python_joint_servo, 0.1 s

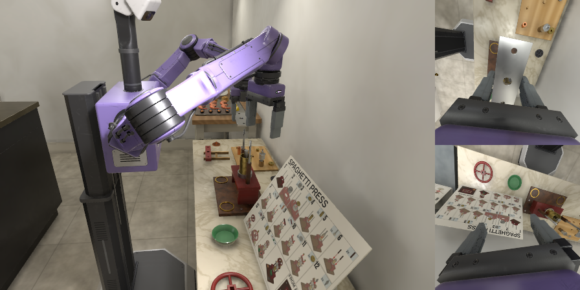R joints 148 59 61 99 -8 -137 65, 439 -312 412, 0 0 -100, -41 91 0, 94. L joints 137 20 62 95 -18 -97 -2, 456 40 321, 0 0 -100, 100 -4 0, 54. Torso joints 715. Base. Camera 229 -991 673, 12 90 -41, 99 -12 1
right.servo_j([2.580, 1.035, 1.058, 1.735, -0.132, -2.393, 1.139])
right.gripper.move(0.094)
left.servo_j([2.383, 0.343, 1.084, 1.661, -0.310, -1.687, -0.037])
left.gripper.move(0.054)
torso.move(0.715)
base.move(0.000, 0.000, 0.000)

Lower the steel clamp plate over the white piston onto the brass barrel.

right.servo_j([2.582, 1.036, 1.058, 1.737, -0.130, -2.393, 1.140])
left.servo_j([2.347, 0.159, 1.117, 1.488, -0.259, -1.691, -0.006])
left.gripper.move(0.044)
